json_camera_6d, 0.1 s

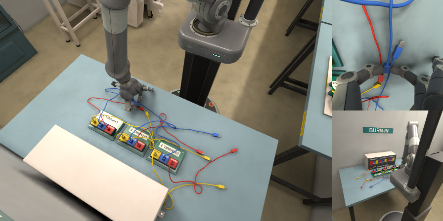R -154 -35 968, 16 53 84, 44 -79 42, 12, tips 0 -20 158, 30 116 164, 0 16 161, -30 112 168. Base. Camera 839, 1 -49 -87
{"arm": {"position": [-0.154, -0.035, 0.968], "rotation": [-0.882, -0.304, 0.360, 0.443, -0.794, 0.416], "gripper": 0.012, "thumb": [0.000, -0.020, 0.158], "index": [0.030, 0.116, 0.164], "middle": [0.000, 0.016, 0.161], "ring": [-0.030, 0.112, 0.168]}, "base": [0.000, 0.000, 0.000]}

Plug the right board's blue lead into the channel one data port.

{"arm": {"position": [-0.155, -0.035, 0.967], "rotation": [-0.882, -0.303, 0.360, 0.443, -0.794, 0.417], "gripper": 0.000, "thumb": [0.000, -0.015, 0.156], "index": [0.030, 0.108, 0.169], "middle": [0.000, 0.007, 0.156], "ring": [-0.030, 0.106, 0.172]}, "base": [0.000, 0.000, 0.000]}
